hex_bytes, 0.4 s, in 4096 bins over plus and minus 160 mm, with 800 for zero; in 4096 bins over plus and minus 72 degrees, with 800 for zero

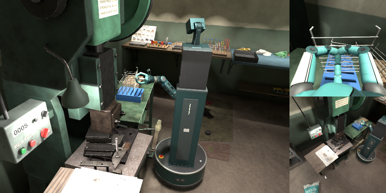R -66 731 1703, -99 0 17, 16 35 92, 1, tips 0 -8 137, 7 4 137, -9 5 137. Base. Camera 1754, 1 47 88, 100 -3 0

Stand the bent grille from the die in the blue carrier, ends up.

7C191985F7A17948EFFFF800800800800800800800800800800800800
